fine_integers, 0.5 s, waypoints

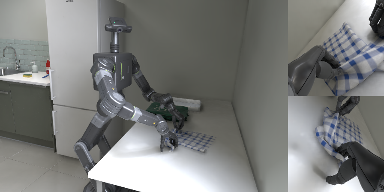R 428 -165 816, 0 0 -100, 47 88 0, 74, tips 15 2 125, 22 92 125, 4 91 125, -13 92 121, -28 94 108. L 453 57 853, 3 -1 -100, -96 26 -3, 0, tips 14 -36 126, 21 -50 125, 3 -51 126, -12 -47 121, -28 -49 109. Base. Camera 629 -1311 1450, -29 92 -26, 95 31 4
42802,-16528,81561,-7590,-30475,-27,7446,1512,197,12453,2157,9154,12515,443,9133,12538,-1288,9214,12147,-2801,9365,10754,45322,5666,85271,-18964,24785,-372,0,1430,-3636,12561,2136,-4959,12543,318,-5097,12634,-1237,-4729,12146,-2757,-4900,10912,0,0,0

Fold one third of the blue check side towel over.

42548,-17033,82961,-7671,-30445,15,7368,1512,132,12456,2073,9071,12533,443,9233,12538,-1283,9222,12143,-2794,9381,10805,45236,5733,85208,-18967,24786,-364,0,1716,-5967,11679,1984,-3837,12090,412,-4464,12309,-1231,-4741,12111,-2771,-4974,10910,0,27,2
